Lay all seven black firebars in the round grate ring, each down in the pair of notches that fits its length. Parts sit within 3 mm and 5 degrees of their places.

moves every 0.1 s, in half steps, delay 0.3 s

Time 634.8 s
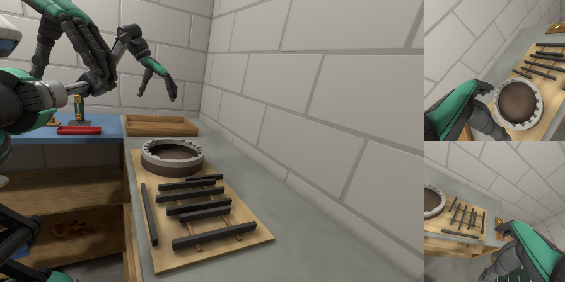C519 R443513339500600500600500505096t515488623i521606624m504606625r487607622l472604602e401501262 L454533438500600500400500495096t515512623i521394624m504394625r487393622l472396602e376535481

hold
B500500495
B500500482
B500500465
B500500449
B500500439
B500500434
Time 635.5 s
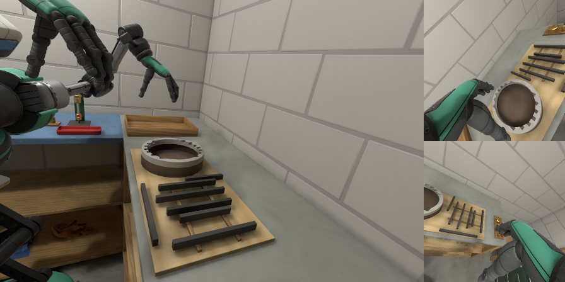C519 R442513336500600500600500501096t515488623i521606624m504606625r487607622l472604602e399501260 L457533435500600500400500499096t515512623i521394624m504394625r487393622l472396602e379535480

B500500434
B500500440
B500500451
B500500466
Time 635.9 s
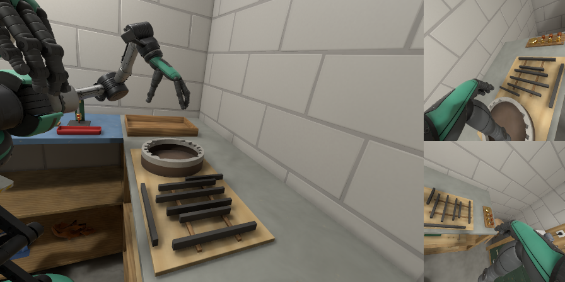C519 R437513316500600501599500483096t515488623i521606624m504606625r487607622l472604602e381501251 L469533411500600500401500517096t515512623i521394624m504394625r487393622l472396602e399535471

L500500502 B500500483
hold
hold
hold
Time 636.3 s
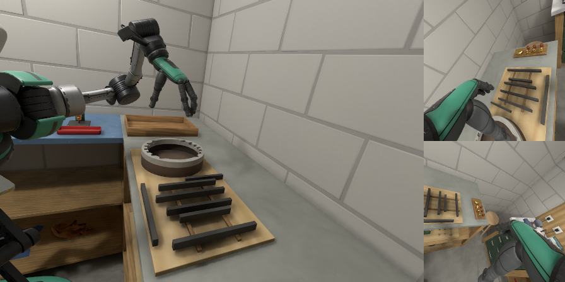C519 R431513304500600501596500470096t515488623i521606624m504606625r487607622l472604602e365501246 L475533393500600500405500530096t515512623i521394624m504394625r487393622l472396602e416535460

hold
hold
hold
hold
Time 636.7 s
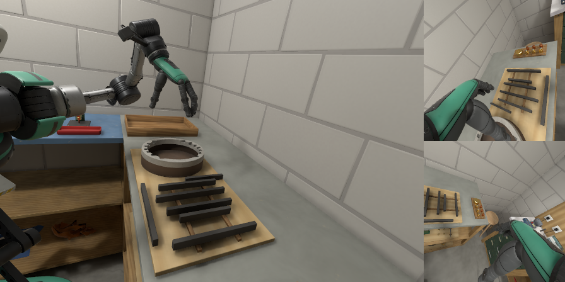C519 R431513304500600501596500470096t515488623i521606624m504606625r487607622l472604602e365501245 L475533393500600500405500530096t515512623i521394624m504394625r487393622l472396602e417535460

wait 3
L502502499500502500500t500497501i500503501m500504500r500504500l500503502
L505504495500504500500t500491501i500509501m500509500r500510500l500507504
L509510488500508500500t500488501i500511501m500512500r500512500l500509504
L515516483502512500500t500488500i500512500m500512500r500512500l501509504
L520524478502516500500t500489500i500511500m500512500r500512500l501508503
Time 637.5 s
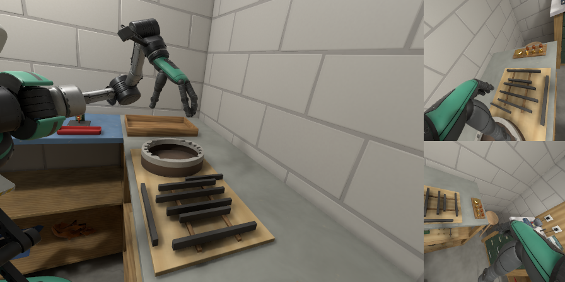C519 R431513304500600501596500470096t515488623i521606624m504606625r487607622l472604602e365501245 L476533393500600500405500530096t515511623i521395624m504395625r488394622l472396603e417535460

L525528473502518500500t500488500i500511500m500512500r500512500l500509502
L531532467502522500500t500487500i500511500m500512500r500512500l500512501
L536538464501526502500t500488500i500511500m500512500r500512500l500513500
L539540462501528502500t500490500i500512500m500512500r500512500l500512500
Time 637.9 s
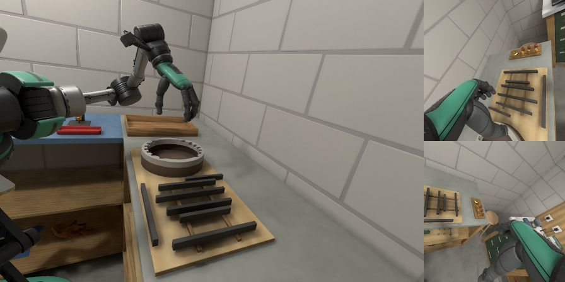C519 R431513304500600501596500470096t515488623i521606624m504606625r487607622l472604602e365501245 L479537390499600501408499538071t515496624i521411626m504410625r488410622l473408608e418536458

L539542460500528500500t500491500i500512500m500512500r500512500l500512500
L537542460500528500500t500491500i500512500m500511500r500511500l500511500
L537540462502528500500t500490500i500506500m500505500r500505500l500505500
L537540462501528502500t500500499m500501500r500503500l500503500
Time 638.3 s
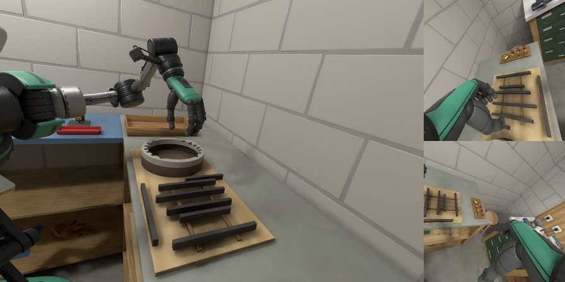C519 R431513304500600501595500470096t515488623i521606624m504606625r487607622l472604602e365501245 L486544382498600503416497555041t515482625i521425626m504426625r488426622l473424609e423537454

L537542460501528502500t501490497i500508498m500504499
L539544460501528502500t500498500i500502500m500502500e525506465
L539544462500526502500t500495499i500503499m500501499
L537544462500526500500t501486496i500507498m500504499
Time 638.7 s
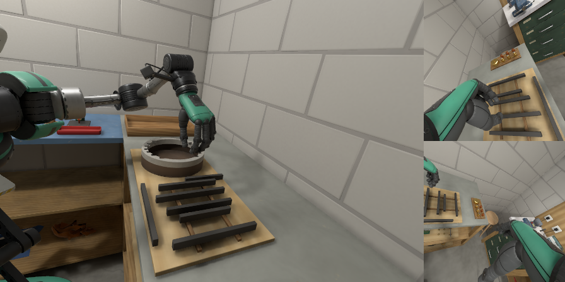C519 R431513304500600501595500470096t515488623i521606624m504606625r487607622l472604602e365501245 L494553374497600505430495571022t515472624i521436626m504435625r488435622l472433609e430540448

L537548462502528500500t500501500i500499500m500501500
L534548463501526502500t500495499i500502500m500502500
L529548468501522502500t499508503i500494502m500498501
L520546480500514500500i500496501
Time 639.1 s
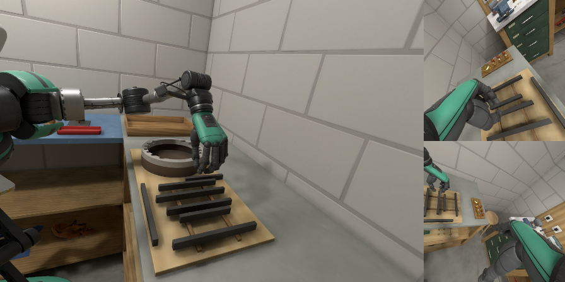C519 R431513304500600501596500470096t515488623i521606624m504606625r487607622l472604602e364501245 L502563366497600506446493584009t516464622i521442624m504438624r488436622l472434609e436541439

L511544490500506500500
L503540497500502500500
L500536500
L500524500
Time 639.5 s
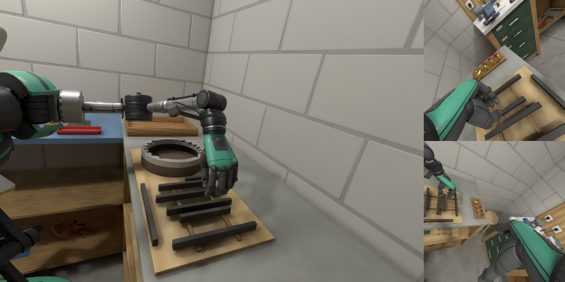C519 R431513304500600501595500470096t515488623i521606624m504606625r487607622l472604602e364501245 L509574359496600508460491591013t515467624i521439625m504438625r488436622l472434609e441545430

L500514500
L500506500
hold
hold
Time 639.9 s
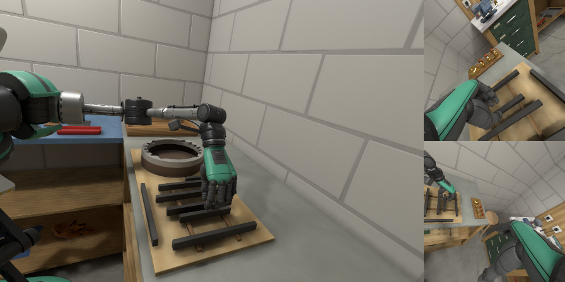C519 R431513304500600501596500470096t515488623i521606624m504606625r487607622l472604602e364501245 L509582359496600508461491592016t515469624i521437626m504438625r488436622l472434609e441548430

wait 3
L498508501
L496520501500502498500
L498528500
L500526500e499504504
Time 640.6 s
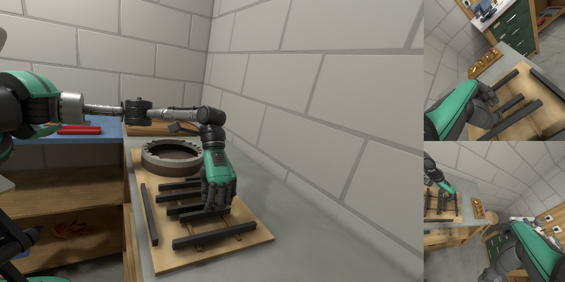C519 R431513304500600501595500470096t515488623i521606624m504606625r487607622l472604602e364501245 L509582359496600508461491592016t515469624i521437626m504438625r488436622l472434609e440549430

L500520500
L500514502
hold
L500502500
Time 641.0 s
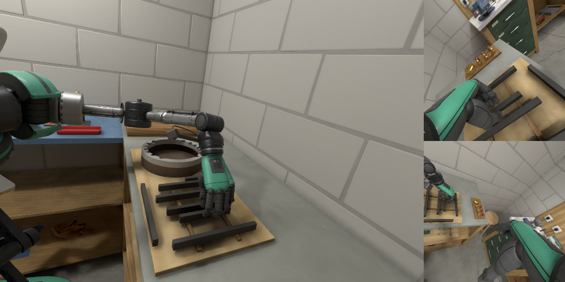C519 R431513304500600501595500470096t515488623i521606624m504606625r487607622l472604602e365501245 L509588359497600508462491592016t515469624i521437626m504438625r488436622l472434609e440550431

hold
Lt500495500i500505500m500505500r500505500l500505500
hold
Lt500495500i500506500m500505500r500506500l500505500
Lt500499500i500502500m500501500r500506500l500506500
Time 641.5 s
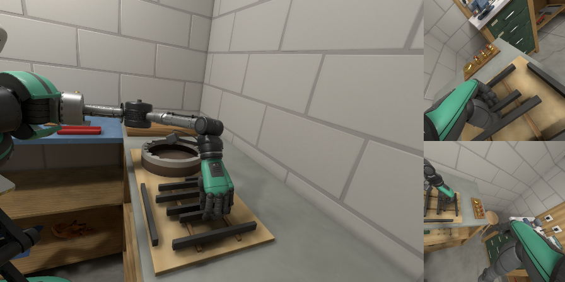C519 R431513304500600501596500470096t515488623i521606624m504606625r487607622l472604602e365501245 L509590359497600508462491592016t515469624i521437626m504438625r488436622l472434609e440551431

Lt501494498i500503499m500501499r500506500l500506500
Lt501488496i500505498m500502499r500503499
Lt501485495i499507497m500503498r500503499
hold
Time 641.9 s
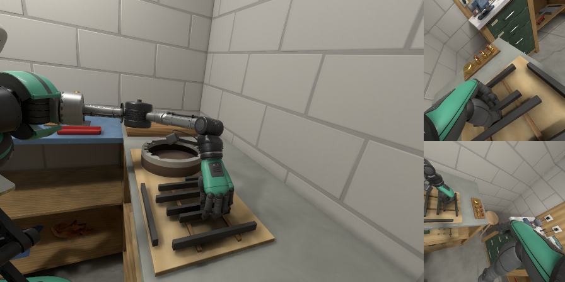C519 R431513304500600501596500470096t515488623i521606624m504606625r487607622l472604602e365501245 L509590359497600508462491592009t515466625i521442626m504442626r487443622l472441609e440551431

L498494500t501486495i499508497m500504498l500501500
L498486500
L497472505i500509497m500503499
L495456513t500487496r501503499
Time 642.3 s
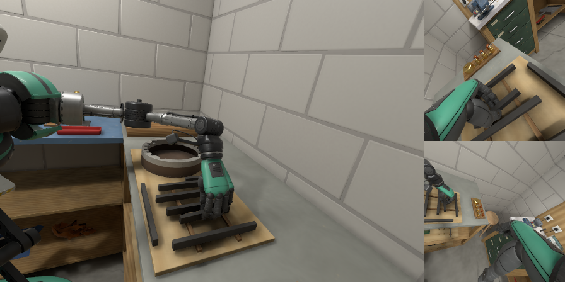C519 R431513304500600501596500470096t515488623i521606624m504606625r487607622l472604602e365501245 L509590359497600508462491592007t515465624i521442626m504443625r487445622l472445609e440551431

L486448530502500500500
L474448553
L465456574504502501500
L458464584
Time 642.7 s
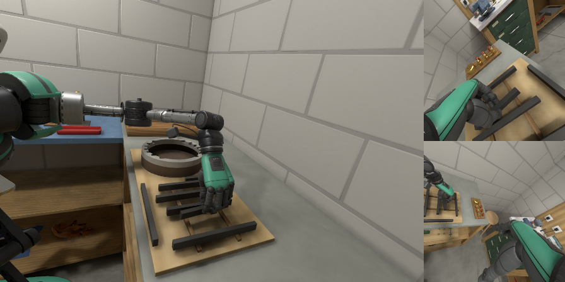C519 R431513304500600501595500470096t515488623i521606624m504606625r487607622l472604602e365501245 L509585360497600508462491592007t516464624i521441626m504443625r487445622l472446609e440549432

L457474588503502503500e457488563
L456480592505502503500
L456484592505504503500
L456486592505504503500
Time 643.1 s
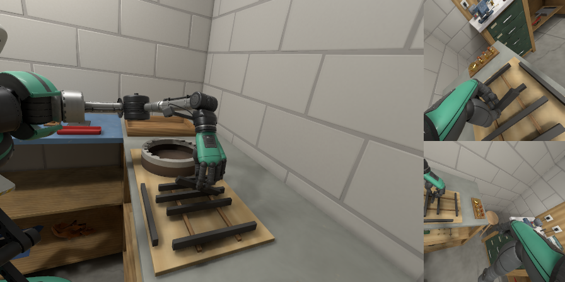C519 R431513304500600501596500470096t515488623i521606624m504606625r487607622l472604602e365501245 L502576374497599510462489592006t514463624i521441626m504443625r488448621l472446609e434547443

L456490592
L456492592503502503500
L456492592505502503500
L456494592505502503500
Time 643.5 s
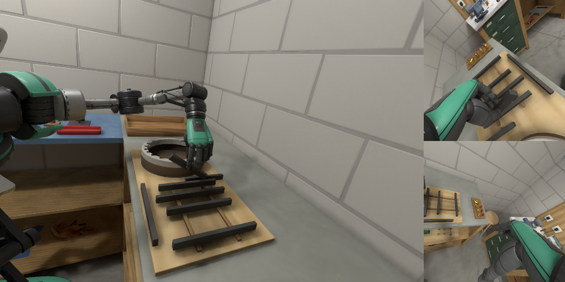C519 R431513304500600501596501470096t515488623i521606624m504606625r487607622l472604602e365501245 L493572394495599513465486592006t513463624i521442626m504443625r488448621l472446609e423546456

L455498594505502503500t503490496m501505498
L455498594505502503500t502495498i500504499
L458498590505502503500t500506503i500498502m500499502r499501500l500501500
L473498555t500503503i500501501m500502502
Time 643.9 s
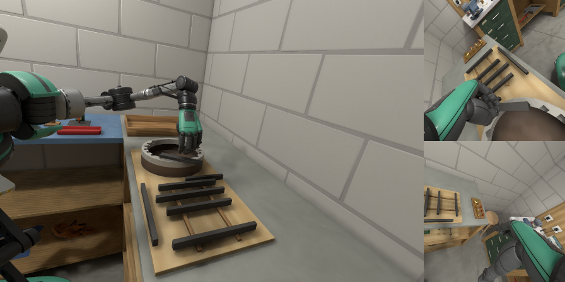C519 R431513304500600501596500470096t515488623i521606624m504606625r487607622l472604602e365501245 L483571414494599516466483592000t515456622i521447624m504445624r488448621l472446609e410545465

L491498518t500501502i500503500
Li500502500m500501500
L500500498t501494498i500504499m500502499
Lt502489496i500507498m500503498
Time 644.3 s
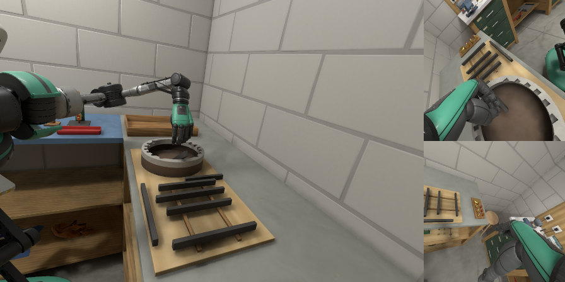C519 R431513304500600501596500470096t515488623i521606624m504606625r487607622l472604602e365501245 L475571431493598519467480592000t515460624i521446626m504446625r487449621l472447609e399545471

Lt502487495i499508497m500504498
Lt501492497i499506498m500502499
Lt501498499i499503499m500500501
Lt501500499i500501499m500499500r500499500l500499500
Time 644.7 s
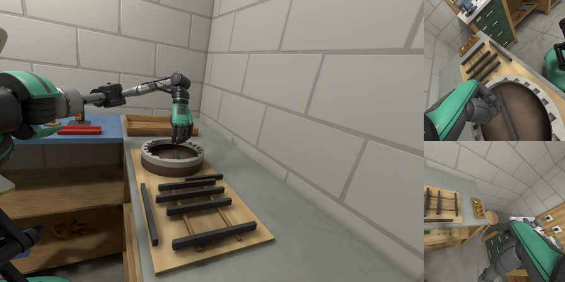C519 R431513304500600501595500470096t515488623i521606624m504606625r487607622l472604602e365501245 L475571431493598519467480592000t515457624i521448626m504448625r487449621l472447609e399545471

L500500500500496498500t501505500i500496500m500495500r500494501l500494500
L500500502500490498500t500511501i501488501m500490500r500488501l500491500
L500502502500484498500t500512501i500488500m500488500r501488500l500489500
L502502500499478498500m500491501l501492500
L502504500499472496500l500495500
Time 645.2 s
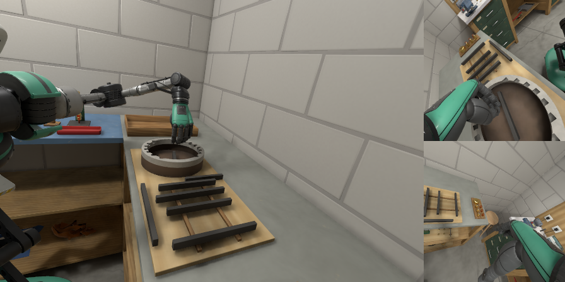C519 R431513304500600501596500470096t515488623i521606624m504606625r487607622l472604602e365501245 L475571431493598519466480592000t515459623i521447625m504447625r487447621l472445609e398545471

L501506502501468494500m500499500
L501506502501466494500l500499500
L502504500500464494500
L503504503498464493500
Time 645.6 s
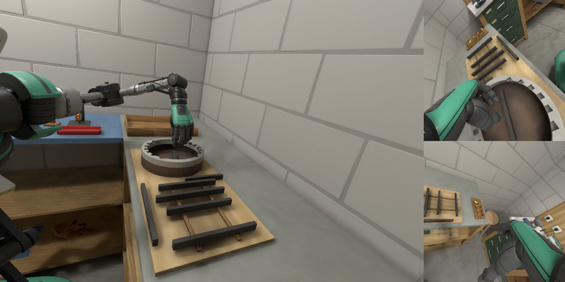C519 R431513304500600501596500470096t515488623i521606624m504606625r487607622l472604602e365501245 L475571431492598518452481586020t515470624i521435625m504435626r488435621l473434609e395544472

L501506502498464493500
L501506502499464496500
L501506502499464496500
L504504501498466493500
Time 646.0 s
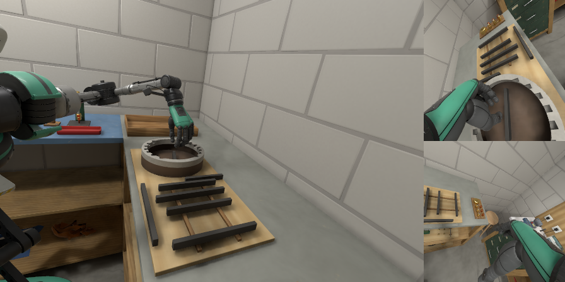C519 R431513304500600501596500470096t515488623i521606624m504606625r487607622l472604602e365501245 L476573432492598515430483570020t515471624i521435625m504436625r488435621l472433609e390544473

L501506502498466493500
L501506502498464493500
L501508502498464493500
L501508502495464495500
